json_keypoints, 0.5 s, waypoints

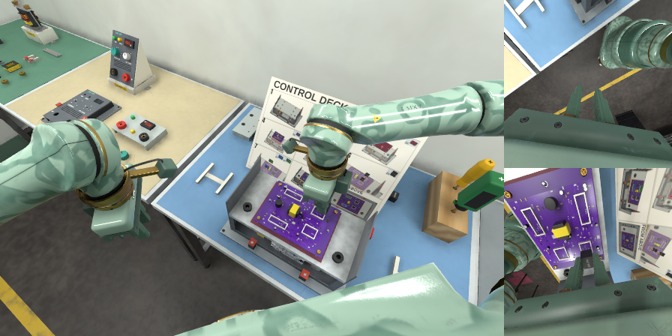R 311 -232 180, -15 -16 -98, 70 -71 1, 19. L 333 143 222, -2 1 -100, -100 1 2, 22. Base. Camera 113 -17 644, 58 -14 -80, -24 -97 0
{"right": {"points": [328.3, -212.9, 297.4, 297.2, -218.1, 180.1, 324.4, -245.7, 180.5]}, "left": {"points": [335.5, 142.2, 342.2, 311.8, 143.3, 222.7, 353.5, 142.7, 221.7]}, "base": [0.0, 0.0, 0.000]}

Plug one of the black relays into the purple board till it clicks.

{"right": {"points": [327.5, -210.0, 285.5, 303.0, -221.3, 168.1, 317.1, -235.5, 168.3]}, "left": {"points": [335.3, 141.9, 342.3, 311.6, 143.0, 222.8, 353.3, 142.3, 221.8]}}
